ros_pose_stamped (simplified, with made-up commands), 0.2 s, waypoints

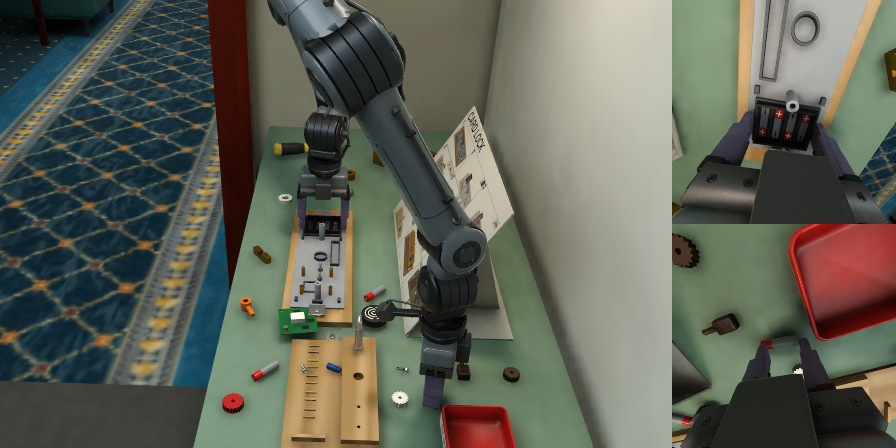R 385 -436 26, 0 2 -100, -18 -98 -2, 41. L 194 29 35, -1 -1 -100, -100 0 1, 77. Base. Camera 230 -1237 849, -1 84 -54, 100 2 2
right_pose: {position: {x: 0.3853, y: -0.4361, z: 0.0263}, orientation: {x: -0.996, y: 0.088, z: -0.002, w: 0.010}}
right_gripper: {position: 0.0408}
left_pose: {position: {x: 0.1936, y: 0.0290, z: 0.0355}, orientation: {x: 0.707, y: -0.707, z: 0.003, w: 0.007}}
left_gripper: {position: 0.0773}
base: {forward: 0.0000, left: 0.0000, turn_left: 0.000}

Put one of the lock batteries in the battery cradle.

right_pose: {position: {x: 0.3875, y: -0.4337, z: 0.0303}, orientation: {x: -0.996, y: 0.088, z: 0.000, w: 0.004}}
right_gripper: {position: 0.0618}
left_pose: {position: {x: 0.1936, y: 0.0289, z: 0.0355}, orientation: {x: 0.707, y: -0.707, z: 0.002, w: 0.007}}
base: {forward: -0.0001, left: 0.0000, turn_left: 0.000}
